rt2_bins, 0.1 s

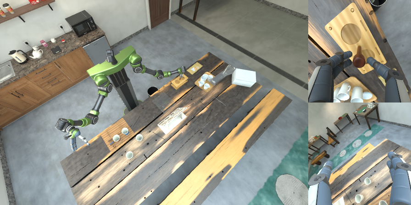R 579 -656 825, 84 -20 -51, -42 -83 -37, 126, tips 0 -75 146, 12 74 147, -12 74 147. L 285 827 199, 0 0 -100, -78 62 0, 35, tips 0 26 145, 12 -26 146, -12 -26 147. Base. Camera 1106 -255 1850, -39 25 -89, 63 77 -6

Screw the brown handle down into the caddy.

0 128 128 128 128 128 128 0 128 128 128 128 128 128 128 128 128 128 128 128 128 127 132 185 128 128 128 128 128 128 128 128 128 128 128 128
